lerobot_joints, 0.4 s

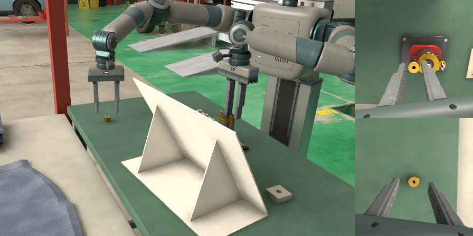R joints 101 24 -126 51 -61 73 -37, 792 -303 50, 0 0 -100, 84 -55 0, 60. L joints 88 32 -79 99 -90 100 58, 615 143 129, 0 0 -100, -16 -99 0, 30. Torso joints 660. Camera 1553 751 564, -68 -62 -39, -69 73 5
{"right_j1.pos": 101.2, "right_j2.pos": 23.6, "right_j3.pos": -126.2, "right_j4.pos": 51.0, "right_j5.pos": -61.1, "right_j6.pos": 73.1, "right_j7.pos": -37.0, "right_grip.pos": 47, "left_j1.pos": 88.3, "left_j2.pos": 31.5, "left_j3.pos": -78.9, "left_j4.pos": 99.0, "left_j5.pos": -89.9, "left_j6.pos": 100.3, "left_j7.pos": 58.0, "left_grip.pos": 24, "t1.pos": 659.9}

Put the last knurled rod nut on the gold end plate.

{"right_j1.pos": 101.2, "right_j2.pos": 23.6, "right_j3.pos": -126.2, "right_j4.pos": 51.0, "right_j5.pos": -61.1, "right_j6.pos": 73.1, "right_j7.pos": -37.0, "right_grip.pos": 47, "left_j1.pos": 88.0, "left_j2.pos": 31.6, "left_j3.pos": -78.7, "left_j4.pos": 99.3, "left_j5.pos": -90.5, "left_j6.pos": 100.4, "left_j7.pos": 103.6, "left_grip.pos": 24, "t1.pos": 659.9}
